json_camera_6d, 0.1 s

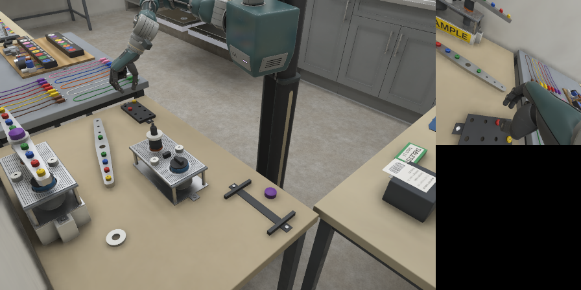R -330 -208 1172, 4 82 56, -93 23 -27, 27, tips 15 26 124, 24 66 125, 6 69 125, -10 41 65, -22 39 59. Base. Camera 1458, -1 -80 -60
{"arm": {"position": [-0.330, -0.208, 1.172], "rotation": [0.355, 0.515, -0.780, -0.934, 0.234, -0.270], "gripper": 0.027, "thumb": [0.015, 0.026, 0.124], "index": [0.024, 0.066, 0.125], "middle": [0.006, 0.069, 0.125], "ring": [-0.010, 0.041, 0.065], "little": [-0.022, 0.039, 0.059]}, "base": [0.000, 0.000, 0.000]}

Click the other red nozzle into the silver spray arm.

{"arm": {"position": [-0.338, -0.208, 1.172], "rotation": [0.349, 0.566, -0.747, -0.937, 0.228, -0.265], "gripper": 0.026, "thumb": [0.015, 0.028, 0.124], "index": [0.024, 0.066, 0.125], "middle": [0.006, 0.068, 0.125], "ring": [-0.010, 0.041, 0.066], "little": [-0.021, 0.039, 0.059]}, "base": [0.000, 0.000, 0.000]}
